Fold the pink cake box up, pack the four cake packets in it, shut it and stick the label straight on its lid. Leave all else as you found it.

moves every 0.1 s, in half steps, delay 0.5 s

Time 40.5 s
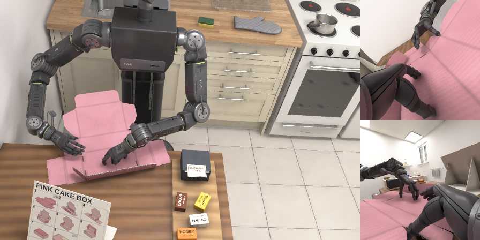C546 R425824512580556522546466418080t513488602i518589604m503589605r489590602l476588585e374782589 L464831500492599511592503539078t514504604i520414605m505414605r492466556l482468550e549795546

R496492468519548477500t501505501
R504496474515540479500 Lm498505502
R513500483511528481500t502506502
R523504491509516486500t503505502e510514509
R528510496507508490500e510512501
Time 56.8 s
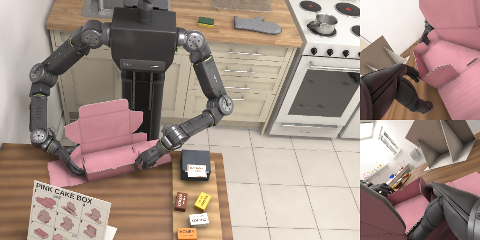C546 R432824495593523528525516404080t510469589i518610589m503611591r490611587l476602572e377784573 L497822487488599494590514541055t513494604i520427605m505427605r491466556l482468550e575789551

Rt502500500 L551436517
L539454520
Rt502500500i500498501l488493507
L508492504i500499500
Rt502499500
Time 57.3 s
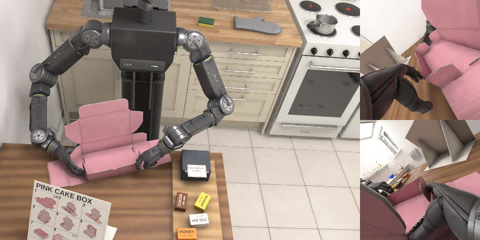C546 R432824495593523528525516404080t511469589i518611589m503611591r490611587l477602572e377784573 L499819486488599494590514541055t513494604i520427605m505427605r491466556l482468550e576787550

Ri500499501
Rl487493506 L502500504
Rt503500500 L510506537506502502500
R512512509512494497500t502500500i500499501 L519512581512504505500
Rl487494505 L527518618518506509500
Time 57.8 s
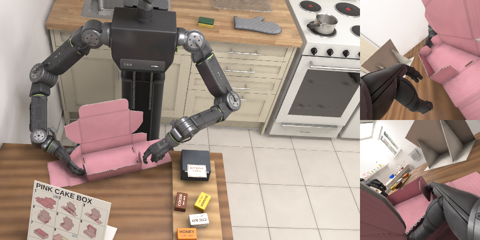C546 R432824495593523528525515404080t512469589i518610589m503611591r490611587l477602573e377784573 L505810488488599494590514541055t513494604i520427605m505427605r491466556l482468550e582783551

Rt502500500 L530520638521506509500
R513514511512492497500 L530522642521508509500
L528524644521508509500
Rt501500500 L516532641520506509500
R514514509 L504542638
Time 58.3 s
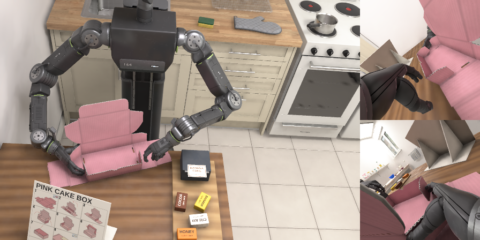C546 R432824495593523528525515404080t513469589i518610590m503611591r490611587l477602573e377784573 L506811492487599496590513541055t513494604i520427605m505427605r491466556l482468550e584783554

R514514509512494497500 L482548629510502505500
Rt499500500 L465548614
L443534581
L429520544502502500500
L442506497
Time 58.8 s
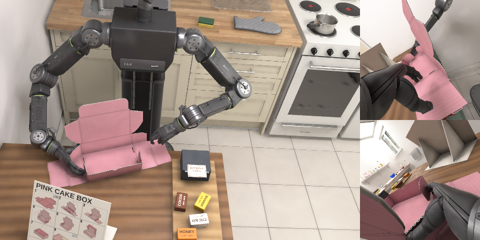C546 R432824495593523530527515405080t514469589i518610590m503611591r490611587l477602573e378785573 L511815520481598510591514538055t513494604i520427605m505427605r491466556l482468550e597779572

Rt499501500i499499501l487493506 L468502456
L494500430
L505500418
L501500416
L491500415
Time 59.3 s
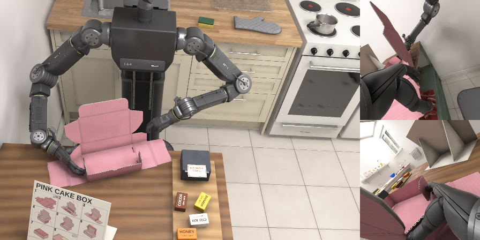C546 R432824495592524530527515405080t513469589i518610590m503611591r490611587l477602573e378785572 L505823541479597513591514538055t513494604i520427605m505427605r491466556l482468550e597783583

L474500422m499500500
Rt501500501 L458500429
L443500443m499499500
Ri501500500 L432500458
L427498480
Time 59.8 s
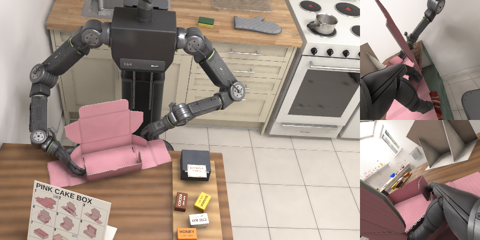C546 R433824495592524530527515405080t512469589i517610590m503611591r490611587l477602573e378785572 L500824530480597514592514538055t513494604i520427605m506427605r491466556l482468550e590788574

Rt501499500l485493506 L428498498
Rl486493506 L433498518
L444500529
L462500528
Rt504500499i499499500l485494505
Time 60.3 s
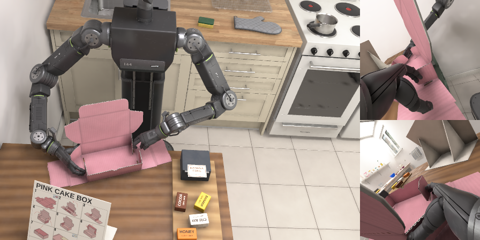C546 R433824495592524530527515405080t512469589i517610590m503611591r490611587l477602573e378785573 L491824517480597515592514538055t513494604i520427605m505428605r491466556l482468550e579792563

Rt503500499l485493506 L508492496
Rt501500499 L531482480
Rt498501500l485494505 L552464469
Rl485493506 L566446468
Rl485494505 L577440478496498502500
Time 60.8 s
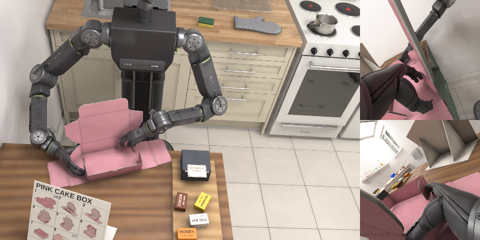C546 R432824495592523530527515405080t511468589i518610590m503611591r490611587l478601574e378785572 L478824519480597514592513538055t513494604i520427605m505427605r491466556l482468550e570797560

L586444495492494504500e568468528
L599464518486486507500
Rl485495504 L612486541477480511500
Rt500499500 L621502557471474514500
Rt501499500i501499501l485494505 L622510567469474514500
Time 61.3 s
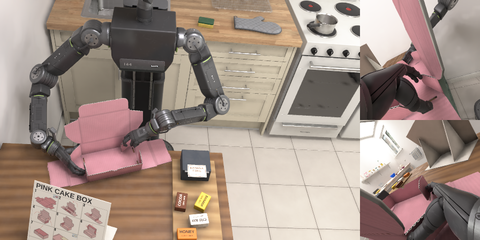C546 R433824495592523530527515405080t512469589i517610589m503611591r490611587l477602574e378785572 L483819516480597514592514538055t513494604i520427605m505427605r491466556l482468550e574794559

Rl485495504 L622510569469472514500
Rl485496503 L618512567469474514500
Rt501500500l485495504 L589508551475482511500
L550504531
Rl485496503 L519502513
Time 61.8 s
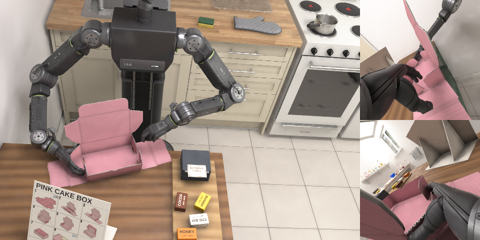C546 R433824495592524530527515405080t511469589i517610589m503611591r490611587l477602573e378785573 L503812519474596500586523545055t513494604i520427605m505427605r491466556l482468550e592785574

Rl485494505
Rl485495504
Ri500499501
Rt500501500l485494505
Rl485495504 Lt500503500i499497500m500498500r500501502
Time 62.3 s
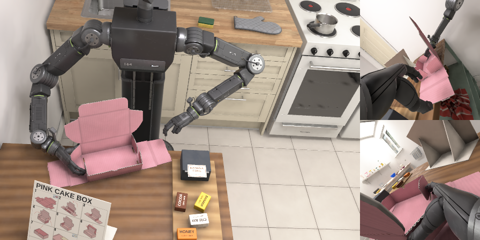C546 R433824496592523530528515405080t511469589i518610589m503611591r490611587l477602573e378785572 L523813529467592479576539552055t513494604i520427605m505426605r491466556l482468550e610760595

Rt501501500 Lt500508501i499491501m500494501r500501515l501503507
Ri500499501l485494505 Lt500513499i498489500m499488500r499484539l500496527
Rl485495505 Lt500513499i498491499m499486500r497456544l496471540
Rt502500501l485495504 Li499493498m499490499r498444529l494446528
Rl485493506 Ll495454511
Rl485494505 Lr501483499l497473497
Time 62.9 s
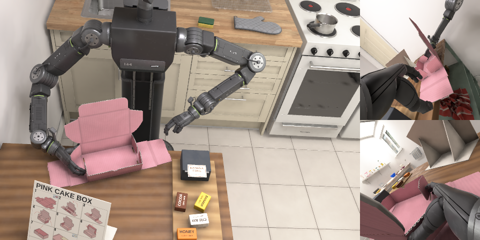C546 R433824495592523530527515405080t511469589i518610590m503611591r490611587l477602573e378785572 L524814530467592477576540552056t513495604i520426605m505426605r491467556l482468550e611759595

Ri499499501l485495504 Lr501493499l499490496
Ll499494497
Rt502499500l485494504 Ll500496498
Rt503499500l485495504
hold
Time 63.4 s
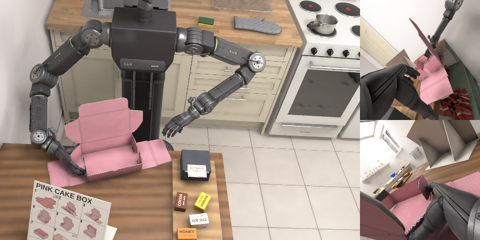C546 R433824496592523530527515405080t511469589i518610590m503611591r490611587l477602573e378785572 L524814530467592477576540552080t513510603i518412604m504411605r489417603l478424591e611759595

Rt502500500l485494505
Rl485495504
Rt500500499
Rt499500499i500499500l484494506
Rl485494505
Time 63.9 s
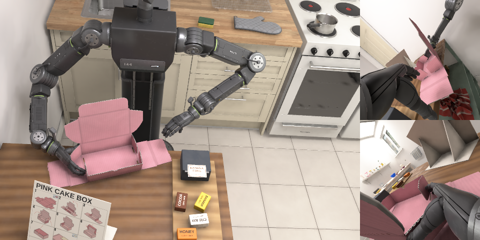C546 R433824495592523530528515405080t511469589i517610590m503611591r490611587l477602573e378785572 L524814530467592477576540552080t513510603i518411604m504411605r490410602l477413586e611759595

Ri501499500l484494504
Rt501500500l484493505
Rl484496502
Rl484497501
Rl483498500
Rl483499499
Rt501501501l483499499
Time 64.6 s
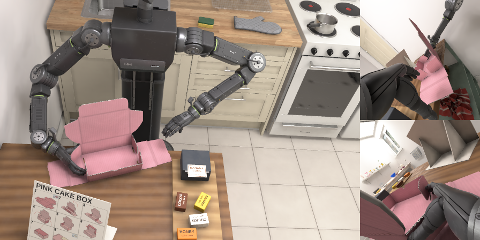C546 R433824496592523531528515405080t511469589i517610590m503611591r490611587l477602574e378785572 L524814530467592477576540552080t513510603i518411604m504411605r490410602l477412586e611759595

Rl484500498
Rt502500500l484500498
Rt502500500l484501497
Rl484501497
Ri500500501l484501496
hold
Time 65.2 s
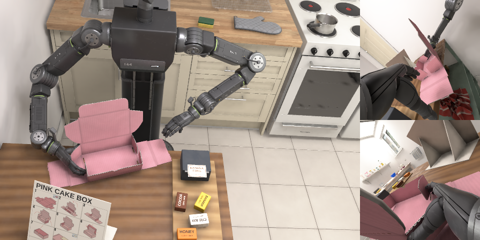C546 R433824496592523531528515405080t511469589i518610589m503611591r490611587l477602574e378785572 L524814530467592477576540552080t513510603i518411604m504411605r490410602l477412586e611759595

Rt502499500l484502496
Rl484502495
hold
Ri499498501l485502495
Rt503500500l485503494
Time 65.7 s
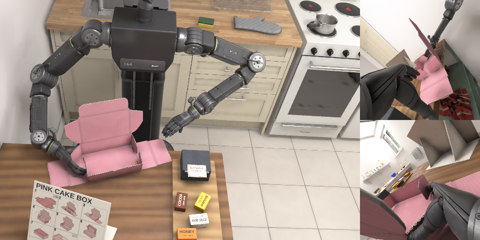C546 R433824496592523531528515405080t512469589i518610589m503611591r490611587l477603573e378785572 L524814530467592477576540552080t513510603i518411604m504411605r490410602l477412586e611759595

hold
Rl485504493
Rt501500500
Rt501500500i501499501l485503494
Rl485504492
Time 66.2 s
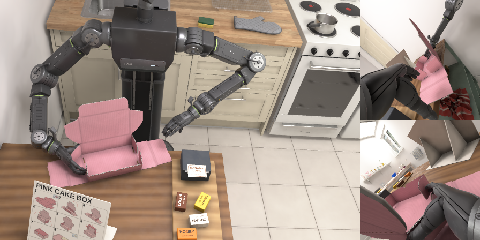C546 R433824496592523531528515405080t512468589i518611590m503611591r490611587l476604572e378785572 L524814530467592477576540552080t513510603i518411604m504411605r490410602l477412586e611759595

hold
Rt501500500l485504492
Rl485504491
Rt500501500
hold
Rl485504491
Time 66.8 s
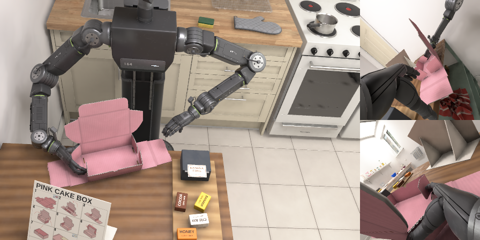C546 R433824496592523531528515405080t512469589i517610590m503611591r490611587l476605570e378785572 L524814530467592477576540552080t513510603i518411604m504411605r490410602l477412586e611759595

hold
hold
Rl485504491
Rt501500501
Rl485505490
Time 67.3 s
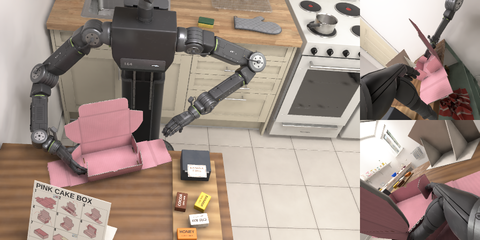C546 R434824497592523532529515405080t512469588i518610590m503611591r490611587l475605570e378785572 L524814530467592477576540552080t513510603i518411604m504411605r490410602l477412586e611759595

hold
Rt502500500i501498500
hold
Rl485505490
Rt502500500
Ri500500501
Rt502500500l485504491
Ri500500501l485503492
Rl485503493
Ri499500500
hold
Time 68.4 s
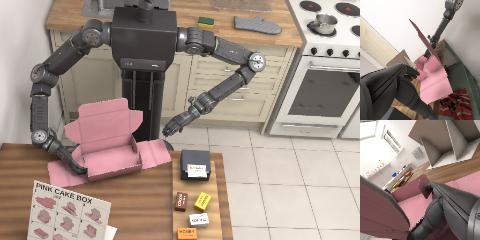C546 R434824497592523532529515405080t512469589i518609589m503611591r490611587l475606568e378785572 L524814530467592477576540552080t513510603i518411604m504411605r490410602l477412586e611759595

Ri499501500
Rl485503493
Rl484502494
Rt502499500
Ri500499500
Rl484503493
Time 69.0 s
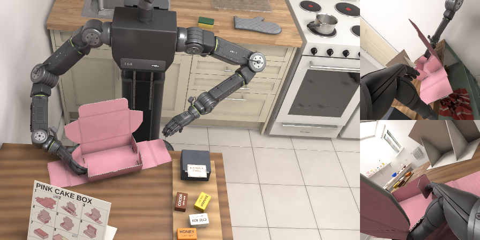C546 R434824497592523532529515405080t513469589i518610590m503611591r490611587l475606568e378785572 L524814530467592477576540552080t513510603i518411604m504411605r490410602l477412586e611759595

Rt501500500l484502494
hold
Rt500500499
Rt499500500l484502495
Rl484501496
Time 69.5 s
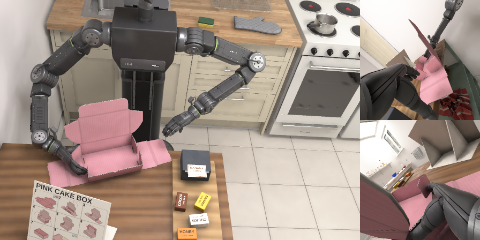C546 R434824497592523532529514405080t512468589i517611590m503611591r490611587l475606569e378785572 L524814530467592477576540552080t513510603i518411604m504411605r490410602l477412586e611759595

Rl484501497
Rt499501500l483500498
Rt498501500i501499500
Rl483498500
Rt500501500l483498499
Rt501500500
Rt502500500i500500501l483498500
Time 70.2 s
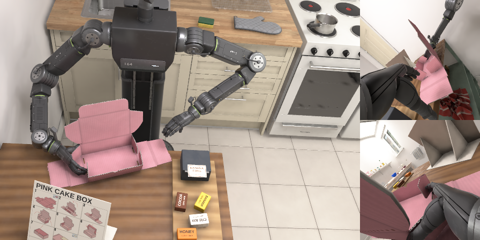C546 R434824496592523531529515405080t511468589i517610589m503611591r490611587l475606569e378785572 L524814530467592477576540552080t513510603i518411604m504411605r490410602l477412586e611759595

Rl483499499
Rt502500500l483497501
hold
Rl482496502 L499500486t500492501i500507501m500504500r500504500l500502501
R504516502512500497500t502500500l482497502 L489496445504504492500t500487501i500513501m500510500r500509500l500506503e482548471
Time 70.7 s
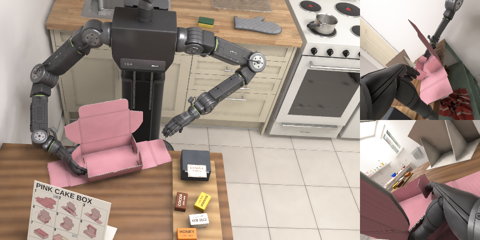C546 R434824496592523531528515405080t511469589i518610589m503611591r490611587l475605569e378785572 L524814530467592477576540552080t513510603i518411604m504411605r490410602l477412586e611759595

R504516502512502497500i499500500l482495504 L478492401509510484500t500486501i500514501m500513500r500511500l500508504e462588434
R504516500514504497500 L466488368513514481500t500494500i500505500m500512500r500511500
R504516500514504497500l482494505 L458486357513516479500t500496500i500504500m500505500r500504500l500506503
R506516500514504497500t501500501l482493505 L450494361513516479500t500497500i500501500m499500500r500505500l500505502
R506514502512504497500l481493504 L444504367511516481500t500490500i500505500m500501500
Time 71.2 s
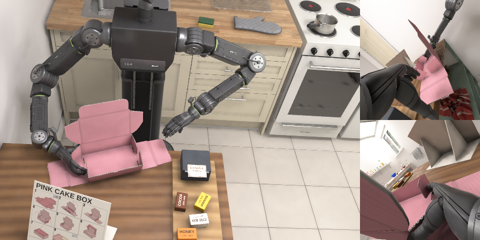C546 R434824496592523531528515405080t512469588i518610590m503611591r490611587l475604569e378785572 L524814529467592477576540552080t513506604i518415605m504413605r490412602l477414586e611759595

Rl481494503 L439516372509514482500t500499500i500501500m499500500r500502500l500501500
L435526380507512484500m500503500r500501500l500501500
Rl480495503 L432536400505508486500m500502500
Ri501500500l480495504 L430542428503506490500
Rl480494504 L436540466
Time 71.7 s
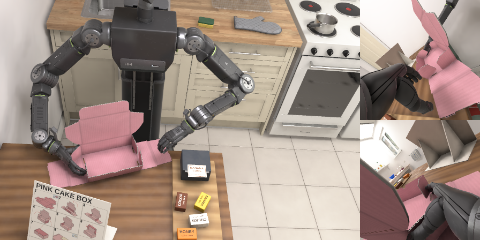C546 R434824495593523528525514404080t513469589i517610590m503611591r490611587l476603573e378785573 L518813507477596487584527548058t513496604i518426605m504425605r490423602l477423591e599778576

R508514508512498499500 L446532499
Rl480496501 L460520528
Rt501500499 L473510543
Ri500499500l480497500 L484504537
Rt500500499l480496502
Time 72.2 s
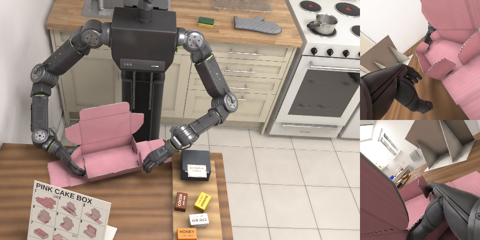C546 R433824495594522526523514404080t513469589i517610590m503611591r490611587l477601574e378785574 L503819484487599495590514541055t513494604i518427605m503427605r490426602l477425591e579785552

Rl480496501
hold
Rl480495503 L502502500
Rl480496502
Rl480496503
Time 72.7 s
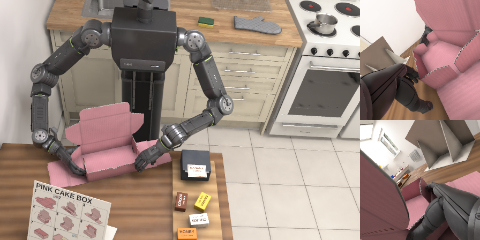C546 R434824495594523526523515404080t514469588i518610589m503611591r490611587l477602573e378785574 L496822489487599494590514541055t513494604i517427605m503427605r490426602l477425591e575789552

Rt500500501l480495503
Ri501500501 Le490512507
L500500500i501501500e471530518
Rl479494504 Le452546529
Rl479495503 Le438552536
Le440546533
Rl479494503
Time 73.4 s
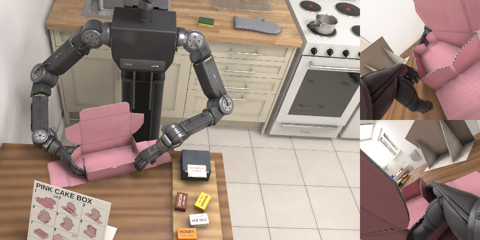C546 R434824495594523526523515404080t513469589i517610589m503611591r490611587l477601573e378785574 L496822489487599494590514541055t513494604i517427605m503427605r490426602l477425591e575789552

Rl479495502
Rl479496501
Rl479495502 Li500499500
Rl479496501
hold
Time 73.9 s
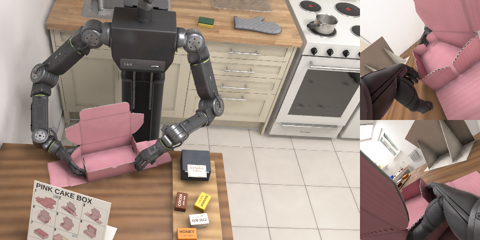C546 R433824495594523526523514404080t513469589i518610590m503611591r490611587l477601574e378785574 L496822489487599494590514541054t513494604i518428605m503427605r490426602l477425591e567797557

Rt500501500l479495503 L502500500
Rt499501500l479495502 L508496492
L519488487500498500500
Rt499500500l479494504 L540472498498496504500
Ri500499500l479495503 L561456522496494508500e570480528
Rl479493505 L577450561491490516500e598480574
Ri499499500l479494503 L585454593489486523500
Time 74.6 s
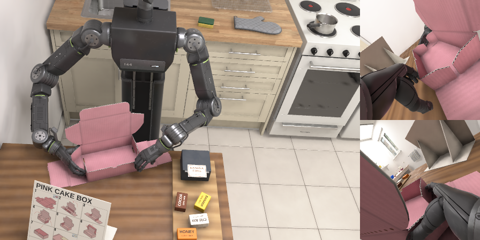C546 R434824495594523526524514404080t513469589i518610590m503611591r490611587l477601573e378785574 L496822489487599494590514541055t513494604i518427605m503427605r490426602l477425591e564798559

Rl479495502 L579486625486484529500
Ri499499501l479494503 L572520642484484529500
Rl479495503 L565548652482482529500e570450716
Rl479495503 L561560654482482527500e558424710
Rl479494504 L559566654482482527500e549402685
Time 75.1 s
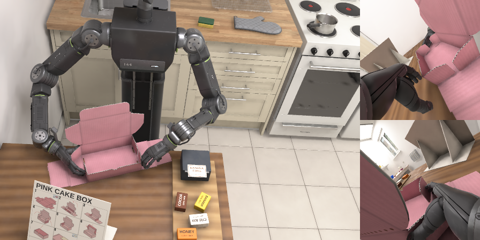C546 R433824495594523526523515404080t512469589i518610589m503611591r490611587l477601574e378785574 L504816491484598491588518544055t513494604i518427605m503427605r490426602l477425591e573796562

Rl479494503 L556572641485482525500e514414667
Rl479495502 L548588605487484521500
Rt501500500 L534604566487486517500
L516612533487492515500
Rl479495502 L497606512489496513500
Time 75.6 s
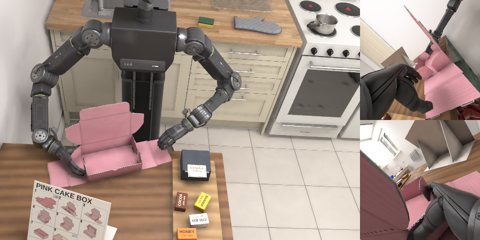C546 R434824495594523526523515404080t512469589i518610589m503611591r490611587l477602574e378785574 L518819518466591477577541550055t513494604i518427605m503427605r490426602l477425591e591789600

Ri500498502l479494504 L468576492491498510500
Rl479495503 L447538477
Rl479495502 L446492471500502500500e508516468
L462458468504506494500e553494457
Ri501499501l479496501 L486442459509516488500m500497500
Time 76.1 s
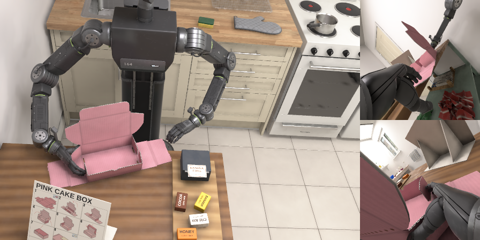C546 R434824495594523527524515404080t512469589i517610589m503611591r490611587l477602573e378785574 L527836537456582464564557551055t513494604i518427605m503427605r490426602l477425591e582784627

Rt501499500 L509438446513522483500
L524442437517528475500
Ri500498500l479494503 L524446435520530467500
Rt500500501l479495502 L515446449524530459500
R502514506t500501500l479496502 L500444462525526453500
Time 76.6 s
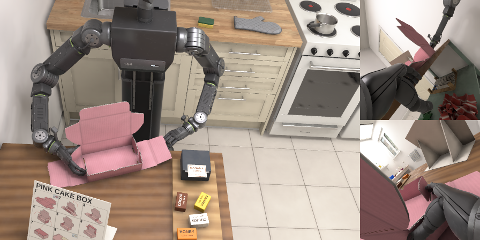C546 R434824495594523526524515404080t512469589i517610590m503611591r490611587l477602573e378785574 L519842534452579462562561549054t513494604i518427605m503428605r490426602l477425591e574792624

Rl479495503 L480440471525520451500m500499501
Rt502500499i500500501l479496502 L462438472523516451500
R502516506t500500499i500500501 L446438469521510455500
Rt501500499l479495503 L436440468516504461500m501500500
Rl479496501 L432440468510502471500e449518379
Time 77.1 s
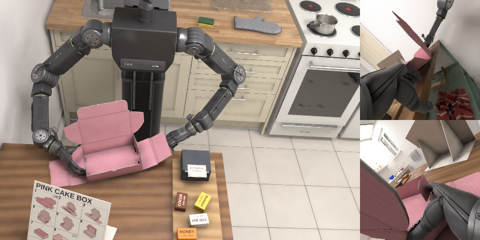C546 R434824495594523526524514404080t512468589i518609590m503611591r490611587l477601573e378785574 L521831524462590480580543541055t513494604i518427605m503427605r490426602l477425591e595784600

L430440470505500482500e461496384
L430444472502500494500m500499499e472478392
Rt501500500l479497500 L430448472500500502500e476474404
Rl478497500 L428458472497500510500e474478422
Rt501500501l478496502 L426468472495500518500e469494448
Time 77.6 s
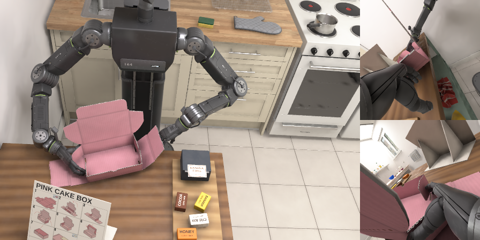C546 R434824495594523527524514404080t513469588i518610590m503611591r490611587l477601574e378785574 L515820519492600497593508535055t513494604i518427605m503427606r490426602l477425591e592787578

Rl479497501 L432488472488500531500m499499500e475514489
Rt500500501 L437508476483500543500
Rl478496501 L447528479481500551500
Ri499500500l478497500 L453542483479500555500m500496500
Rt499500500l478497500 L463556486479500555500i500495500
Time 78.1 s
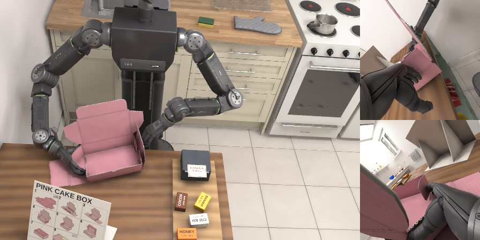C546 R434824495594523527524514404080t514469588i518610590m503611591r490611587l477601573e378785574 L501809513498600499593502536055t513494604i518427605m504427605r490426602l477425591e585785557

R502516508l478496502 L473562488479500551500i500495500m500497500
Rl478497501 L482558491489498525500i500495500m500499500
Rt500501500i501500500l478497500 L486548491500498494500t500498500i500499500m500503500r499502500l500502500
L486536493512498467500t500495500i500504500m500502500
Rl478497499 L484528493519498451500t500488499i500508500m500503500r500506500l500505500
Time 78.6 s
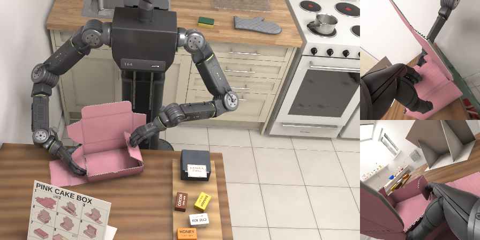C546 R434824495594523526524514404080t514469589i518610590m503611591r490611587l477601574e378785574 L489809509475596491590527534052t513494604i518431605m503428605r490426602l477425591e581789559

Rl478496501 L486524493521498443500t500492500i500505500
Rl478497501 L488524493521498443500
Rl478497501 L494530494519498449500t501493500r500501500
Rl478495503 L500540496517500457500m500501501
Rl478496501 L506548498516500467500
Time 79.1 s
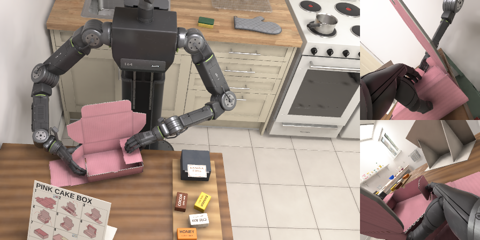C546 R434824495594523527524514404080t513469589i517610589m503611591r490611587l477602573e378785574 L483819506458590484584544531055t513494604i518427605m503426604r489427602l477427591e579793564

Rt501500500i501499501 L510556501514500473500
Rl479496500 L514562503513498477500
R498504494500500500500i501498501l479497499 L498504492500500500500t500492500i500507501m500504503
L498502492t501491500i500508501m500505503r500502501l500501500
Rl479499497 Lt501490500
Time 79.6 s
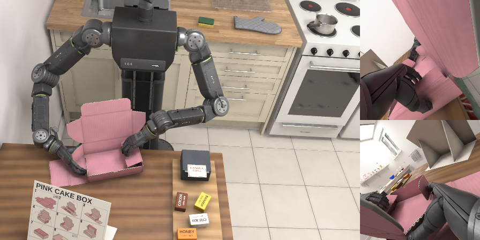C546 R434824496594523527524514404080t513469589i517611589m503611591r490611587l477603573e378786574 L482821506489599494593512535054t512494604i518428605m503426603r490430602l477431591e570793553

Rt500499501l481501494 Lt500491500i500506500m500502502r500501500
Rl481502493
R502510500510500499500l482503492 L500506498504500496500
R504514500514502499500t503499499l483503492
R506516498516504499500t502500499l484503492
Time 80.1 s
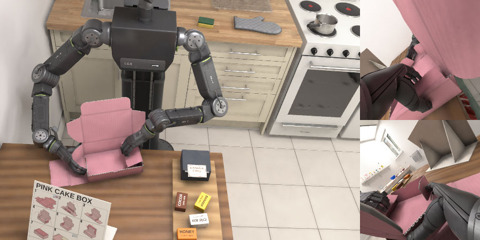C546 R434824496593524527525511404080t513469589i518609590m503611591r490611587l474601575e379786574 L482821506492599494593510535054t513494605i518427605m504427604r490430602l477431591e570793552

R508520498520506499500t505500499i500501500l485504491
R508522498520506499500t501500499l485504491 L502506496502500502500t500489499i499504500m500502500r500501500
R510524501522506497500t500501499i499500500l486505491 L508504496499502510500
R510524501520506497500l484505491 L512502497497504518500
Rl484506490 L516500497497506524500r500501500
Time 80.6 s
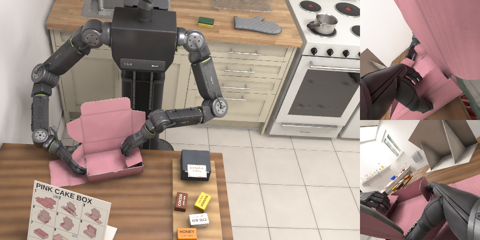C546 R434823496594523527525511404080t511468590i518609590m503611591r490611587l472601575e378786574 L481820506492600495593509535054t513495605i518429605m503427605r490431602l477431591e569792552

Rt502500501 L514498497496506526500t500491500i500504500m500503500
L512500495497506520500t500492500i500505500m500503500l500502500
Rt503500501l483506490 L508502494t500492500i500505500
Rt502500500i499499501l483507489 L504504494502502500500i500505499m500502500r500501500l500502500
Rt502500500l483507487 L502506494504502492500t500493499i500505499m500502500l500502500
